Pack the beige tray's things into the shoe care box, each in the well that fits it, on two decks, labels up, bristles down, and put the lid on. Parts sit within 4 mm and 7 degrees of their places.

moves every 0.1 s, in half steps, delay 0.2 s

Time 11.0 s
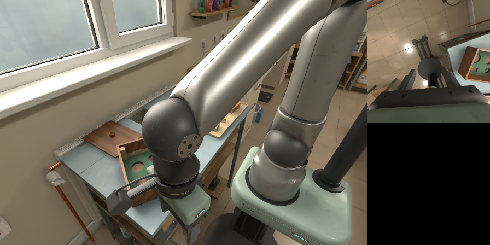C537 R497598300500600499440500580068e566497341

R487524603500522500500
R492524603501522501500
R498524603501522501500
R499524602500522500500
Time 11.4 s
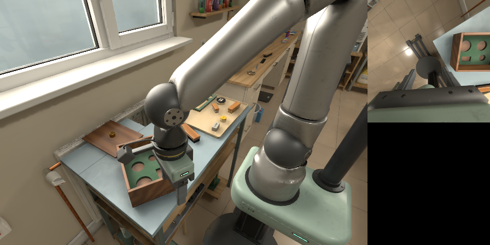C537 R495604323500600500454500589068e568497345

R501524603500522500500
R506526603503522500500
R512526603503522500500
R516526602500522500500
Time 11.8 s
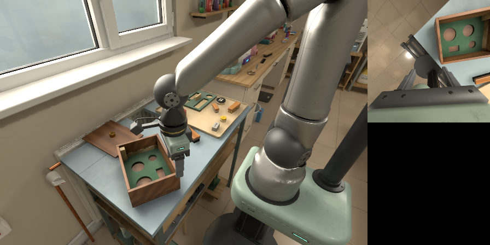C537 R496610349500600500472500596068e568497347

R518524601500520500500
R523526601503520500500
R528526599503522500500
R531524599500522500500
